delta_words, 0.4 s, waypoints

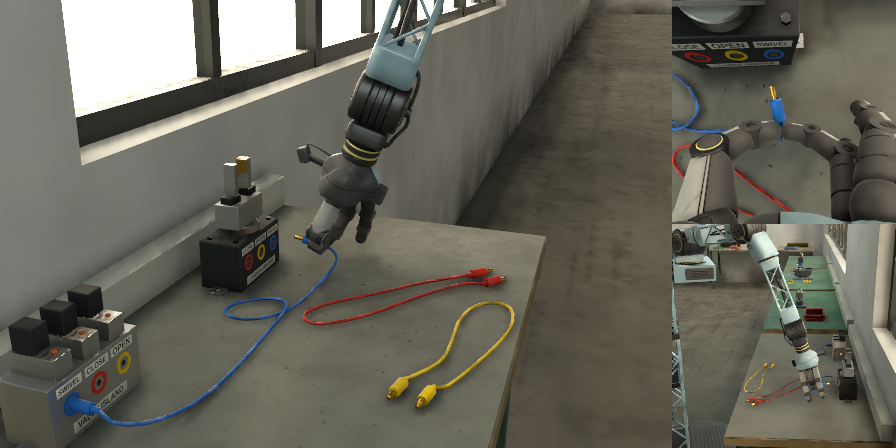R -19 461 1176, -31 93 18, 44 -3 90, 0, tips 0 -16 159, 30 95 176, 0 7 160, -30 95 176. Camera 514, 0 34 94, 100 0 0

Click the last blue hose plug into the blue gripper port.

R left 13 down 6 away 5 cw 3 tipright 1t500507496i500499500m500492496r500499501
